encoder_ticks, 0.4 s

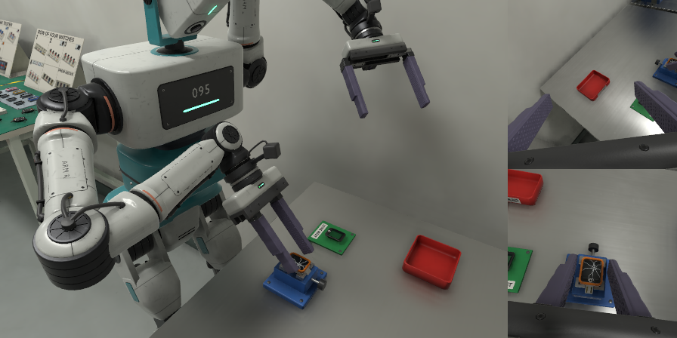R joints 77 27 -86 130 -144 98 90, 461 -47 70, 69 9 -72, 12 -99 -1, 48. L joints 169 -16 138 126 -100 -68 59, 458 272 279, 66 -41 -63, -59 -80 -10, 128. Torso joints 315. Base. Camera 726 -462 556, -58 63 -52, 73 68 1
2926,2357,1074,3531,413,3162,3069,48,3966,1865,3613,3480,910,1278,2720,128,315,0,0,2048

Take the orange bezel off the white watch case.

2928,2357,1075,3529,416,3163,3067,8,3966,1865,3613,3480,910,1278,2720,128,315,0,0,2048
